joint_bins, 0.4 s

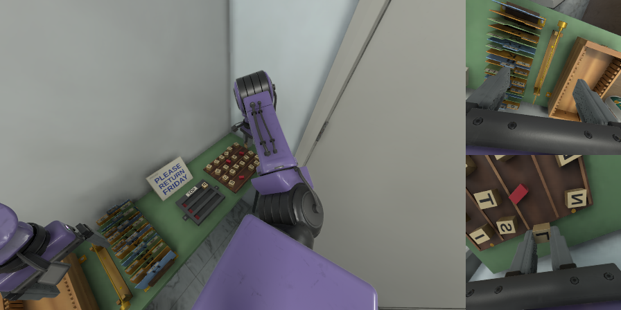R joints 129 36 -44 76 38 -56 58, 373 -675 42, 1 0 -100, 93 -36 1, 23. L joints 152 12 41 110 -13 -69 71, 420 59 212, 0 0 -100, 0 100 0, 94. Torso joints 705. Base. Head -58 46. Camera 93 -69 632, 37 -59 -72, -85 -53 0

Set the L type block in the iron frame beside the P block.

148 111 131 159 110 143 77 35 128 128 128 128 128 128 128 255 128 128 128 128 128 128
